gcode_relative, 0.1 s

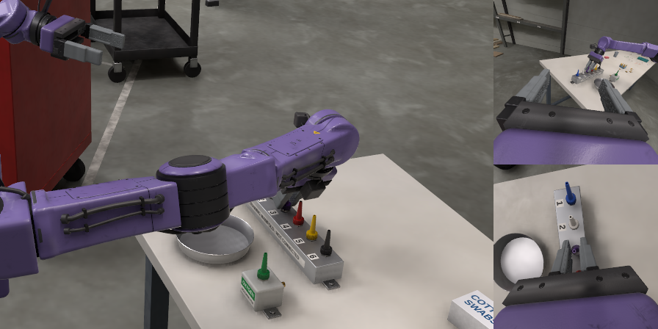R 658 -2 61, -2 53 -85, 100 4 0, 19. L 427 358 241, 74 -67 -11, -67 -74 0, 94. Camera -22 -1131 819, 41 78 -47, 90 -43 8

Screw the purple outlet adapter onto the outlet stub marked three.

T1 G91 G1 X0.4 Y0.0 Z-0.2 A0.0 B-0.1 C-5.9 S0.0
